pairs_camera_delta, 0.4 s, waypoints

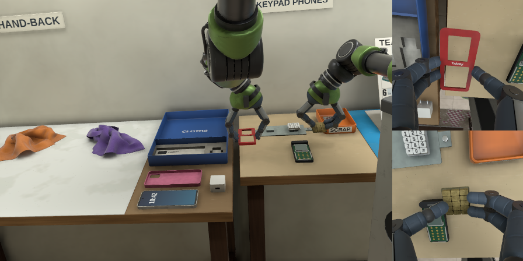R 370 -11 1241, 6 83 56, 99 -1 -10, 25, tips 0 -21 129, 12 21 131, -12 21 131. L 149 13 1201, 9 91 40, 99 -4 -12, 43, tips 0 29 145, 12 -31 146, -12 -31 146. Base. Camera 573, -9 -91 -40

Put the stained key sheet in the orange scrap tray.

R: position x=+68 y=-40 z=+79 rotation rx=+10.5 ry=-0.4 rz=-1.5 grip=-15 thumb thumb_x=+0 thumb_y=+5 thumb_z=-2 index index_x=+0 index_y=-3 index_z=-1 middle middle_x=+0 middle_y=-3 middle_z=-1 | L: position x=+0 y=+0 z=-1 grip=-15 thumb thumb_x=+0 thumb_y=-34 thumb_z=-14 index index_x=+0 index_y=+33 index_z=-13 middle middle_x=+0 middle_y=+33 middle_z=-12 | base forward=+0 left=+0 turn_left=+0.0
